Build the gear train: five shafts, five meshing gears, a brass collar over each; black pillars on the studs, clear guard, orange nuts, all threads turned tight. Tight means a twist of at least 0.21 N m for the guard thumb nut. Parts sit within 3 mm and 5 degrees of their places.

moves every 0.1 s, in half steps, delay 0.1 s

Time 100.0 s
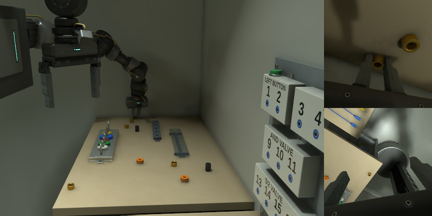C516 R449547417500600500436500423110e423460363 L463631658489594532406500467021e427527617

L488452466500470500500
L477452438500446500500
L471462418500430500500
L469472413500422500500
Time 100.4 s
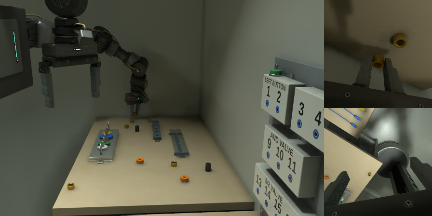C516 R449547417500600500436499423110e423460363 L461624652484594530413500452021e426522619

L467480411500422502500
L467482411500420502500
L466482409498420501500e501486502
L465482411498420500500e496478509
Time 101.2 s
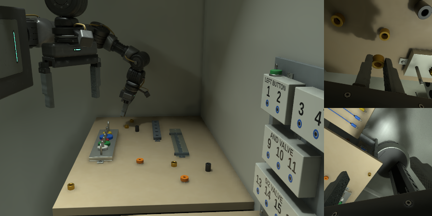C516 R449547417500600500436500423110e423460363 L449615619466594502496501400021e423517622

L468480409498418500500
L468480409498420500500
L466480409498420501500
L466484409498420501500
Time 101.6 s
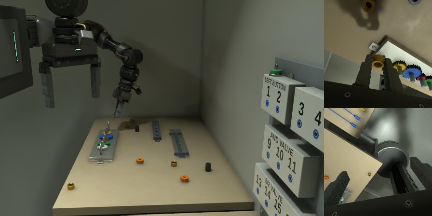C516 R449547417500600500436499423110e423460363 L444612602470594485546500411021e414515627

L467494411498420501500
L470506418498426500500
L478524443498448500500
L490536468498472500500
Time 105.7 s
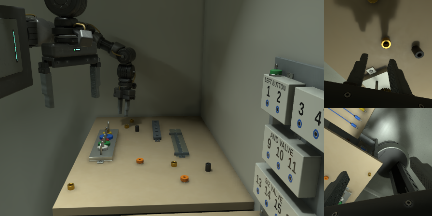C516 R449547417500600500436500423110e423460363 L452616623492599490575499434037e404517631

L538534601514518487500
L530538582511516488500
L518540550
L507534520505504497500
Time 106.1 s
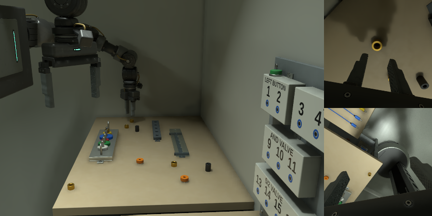C516 R449547417500600500436500423110e423460363 L458621641499600498567499426037e409519629

L503520505
hold
hold
hold
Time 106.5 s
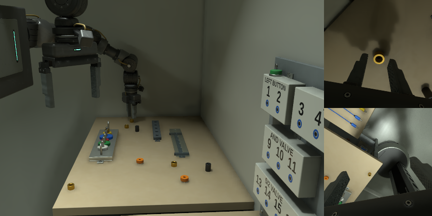C516 R449547417500600500436500423110e423460363 L460626644500600500566500425037e411522628

L500508500
L500518498
L499526496
L501528494
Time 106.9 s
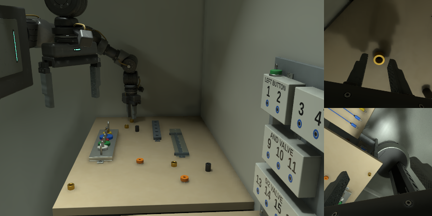C516 R449547417500600500436500423110e423460363 L459627644500600500566500425037e411523628

L501522496
L500514498
hold
hold
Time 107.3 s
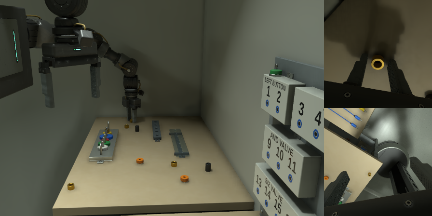C516 R449547417500600500436500423110e423460363 L460632643500600500566500425037e413525627

hold
L500500500500500500463
hold
hold
hold
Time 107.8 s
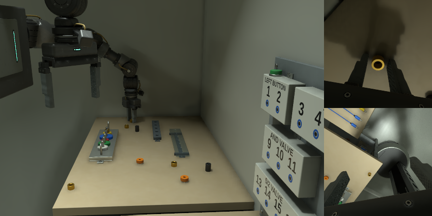C516 R449547417500600500436500423110e423460363 L460632643500600500566500425027e413525627

hold
hold
L499490498
L497476495
L491462477500492500500
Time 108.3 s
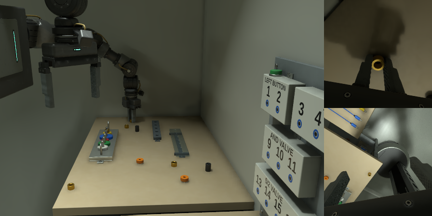C516 R449547417500600500436499423110e423460363 L460632643500600500566500425021e412525627

L483456446500480500500
L474458417500470500500
L468466399498464500500
L466474392498462500500e472484513
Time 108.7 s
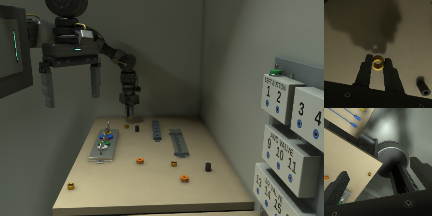C516 R449547417500600500436499423110e423460363 L457624635500600501573500432021e406520630

L466478390498460501500e486488507
L466478390500460502500e495490503
L464478390500460502500
L464478390500460500500
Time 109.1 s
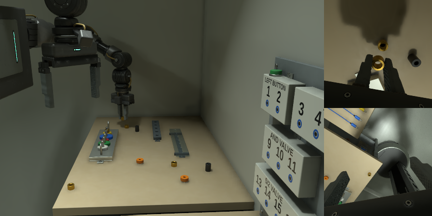C516 R449547417500600500436499423110e423460363 L451619614500600500588500453021e402518632

L464480392498460500500
L464480390498460501500
L466480392498460501500
L466482392500462502500
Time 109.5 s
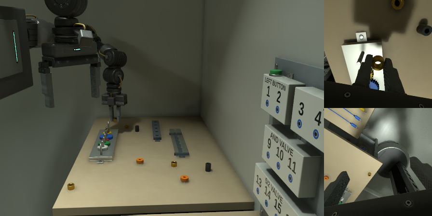C516 R449547417500600500436499423110e423460363 L444615594501600500597499477021e405518631

L467484395500462500500e569504464
L472498414500468500500e565506463
L483516446500480502500
L492526475498490501500
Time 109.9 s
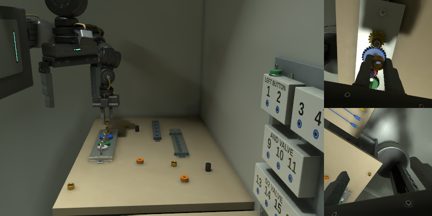C516 R449547417500600500436499423110e423460363 L438613574501600501600499501021e417519625

L498518493
hold
L500500502500500500500
hold
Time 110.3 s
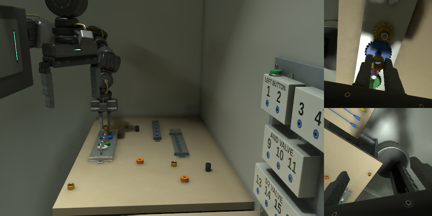C516 R449547417500600500436499423110e423460363 L437616571500600500600500506021e419521623

L500500498
L501502496
L501506496
L500512498
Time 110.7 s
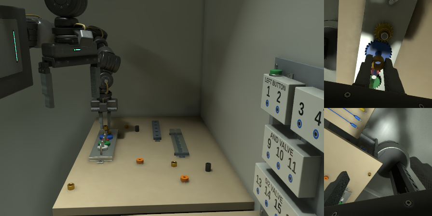C516 R449547417500600500436500423110e423460363 L437616571500600500600500506021e420522623

L500516498
L500524500
L502532500
L500532500
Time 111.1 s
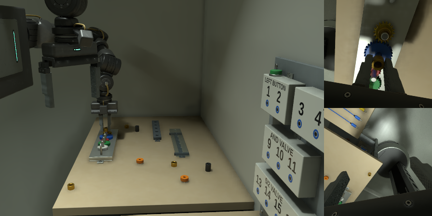C516 R449547417500600500436500423110e423460363 L437619571500600500600500506021e421523622

L502524500
L500512500
hold
hold
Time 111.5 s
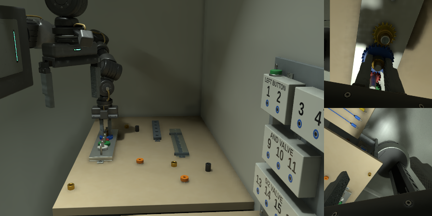C516 R449547417500600500436500423110e423460363 L438624571500600500600500505021e421526622

L500502500500500500510
hold
hold
hold
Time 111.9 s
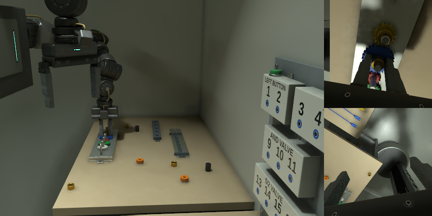C516 R449547417500600500436500423110e423460363 L438624571500600500600500505031e421526622

L498490500
L498474500
L501450502
L504424507
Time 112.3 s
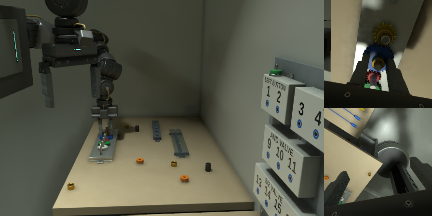C516 R449547417500600500436499423110e423460363 L437623571500600500600500505031e421525622

L511424530500500500506
L521448561
L530482590
L537506605
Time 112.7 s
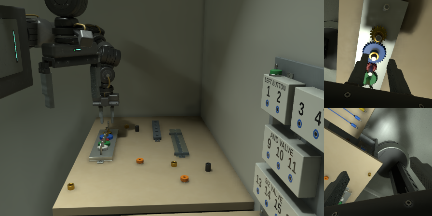C516 R449547417500600500436500423110e423460363 L439610576500600500600500505037e415518626

L538518609e453494521
L538524609e465492516
L539522605e475498510
L537522605e482500508
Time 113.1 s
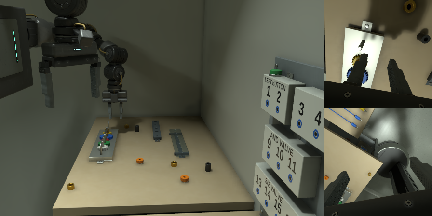C516 R449547417500600500436499423110e423460363 L446612596500600499600500505037e405517631

L534530600e491510502
L532544593e509512496
L525554571
L516552541
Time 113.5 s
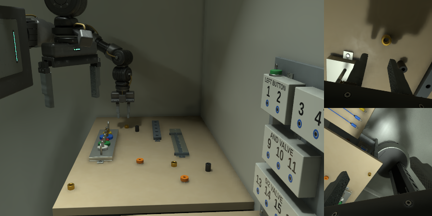C516 R449546417500600500436500423110e423460363 L453618615500600499600500505037e403518632

L505536514
L500518500
hold
hold
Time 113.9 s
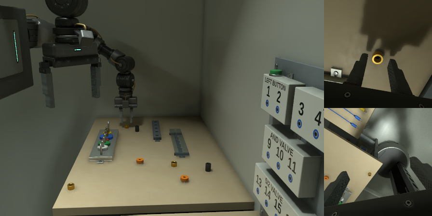C516 R449547417500600500436499423110e423460363 L455626620500600500600500505037e406521630

hold
L500508498
L501518496
L501526496
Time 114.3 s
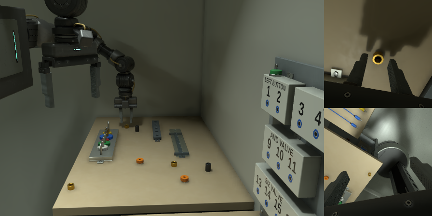C516 R449547417500600500436500423110e423460363 L455626620500600500600500505037e406521630

L501530496
L501524496
L500514498
hold
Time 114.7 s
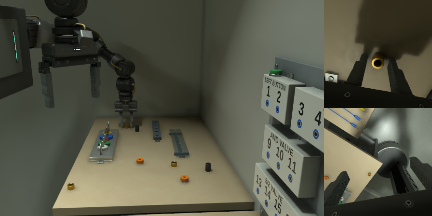C516 R449547417500600500436500423110e423460363 L455631620500600500600500505037e408523629

hold
L500500500500500500463
hold
hold
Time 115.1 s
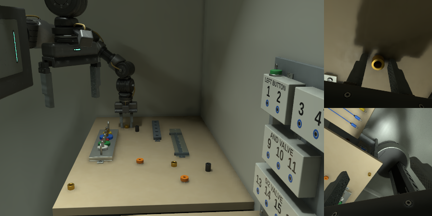C516 R449547417500600500436500423110e423460363 L455632620500600500600500505030e408523629

hold
L499496498
L499484498
L498466491
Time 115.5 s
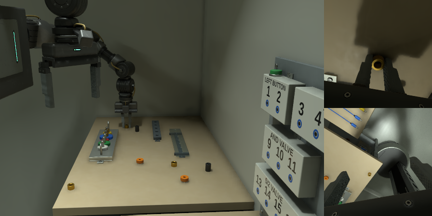C516 R449547417500600500436499423110e423460363 L455632619500600500600500505021e408523629

L491448469
L482438442
L472446414
L470460401
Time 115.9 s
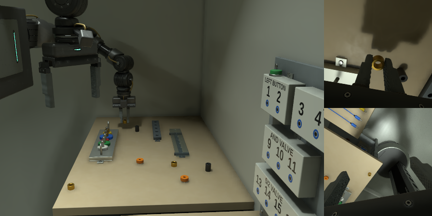C516 R449547417500600500436499423110e423460363 L453622612501600500600499506021e405520631

L466472390
L468474391e533496486
L466474390e545494478
L468474393
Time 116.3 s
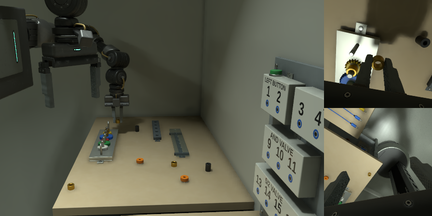C516 R449547417500600500436499423110e423460363 L447616592501600500600499506021e407519630

L466474392
L466476390
L468488393
L471502404e583506441
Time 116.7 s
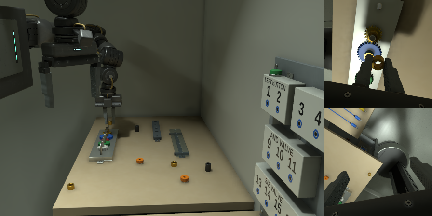C516 R449547417500600500436499423110e423460363 L441611572501600500600499505021e418519624

L480520435e564504450
L490530466e537508468
L496526491e512512486
L498512500
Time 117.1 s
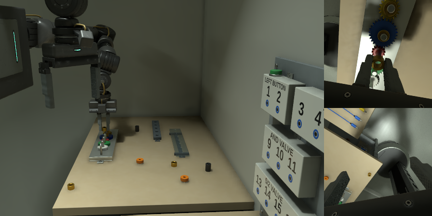C516 R449547417500600500436500423110e423460363 L438615560500600500600500505021e431520615

hold
hold
hold
hold
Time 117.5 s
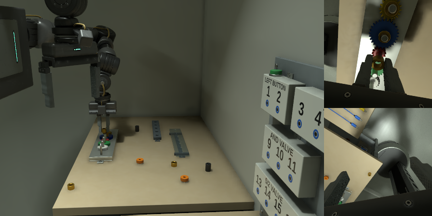C516 R449547417500600500436500423110e423460363 L437616560500600500600500505021e431521615

L502504499
L505508497
L505512497
L502514499
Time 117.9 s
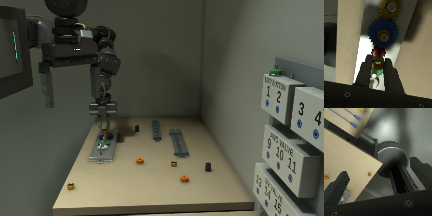C516 R449547417500600500436500423110e423460363 L438617560500600500600500505021e431522615

L500524500
L498532500
L498532500
L500524500
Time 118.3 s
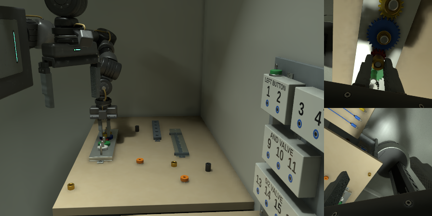C516 R449547417500600500436500423110e423460363 L438622560500600500600500505021e432524614

L500514500
hold
hold
hold
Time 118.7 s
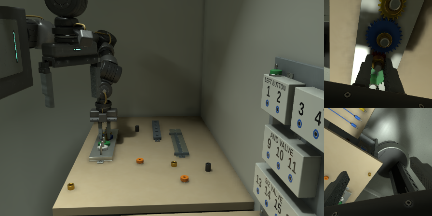C516 R449547417500600500436500423110e423460363 L438624560500600500600500505021e431527614

hold
L500502500500500500510
hold
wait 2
L500490500
